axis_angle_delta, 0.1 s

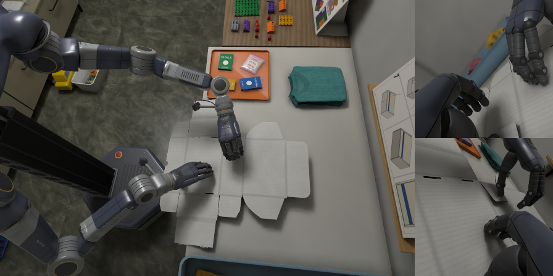R 516 -43 15, 27 5 -96, 74 63 24, 96, tips 14 -16 120, 21 106 124, 4 107 126, -13 107 122, -28 104 102. L 645 45 67, 30 -44 -85, -2 88 -47, 42, tips 16 -19 124, 21 -77 125, 4 -77 125, -12 -77 122, -28 -80 109. Base. Camera 654 -251 901, -11 38 -92, 99 9 -8

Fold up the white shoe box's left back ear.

right position: 0.1 -0.3 -1.0; rotation: 0.57 -0.70 0.43 0.5; thumb: 0.0 0.0 0.0; index: 0.0 0.0 0.0; middle: 0.0 -0.1 0.0; ring: 0.0 -0.1 0.0; little: 0.0 0.0 0.0
left position: -1.0 1.6 4.1; rotation: -0.67 -0.58 0.47 0.1; gripper: 4.4; thumb: 0.0 0.1 0.1; index: 0.0 0.0 0.0; middle: 0.0 0.0 0.0; ring: 0.0 0.0 0.0; little: 0.0 0.0 0.0
base: 0.0 0.0 0.0
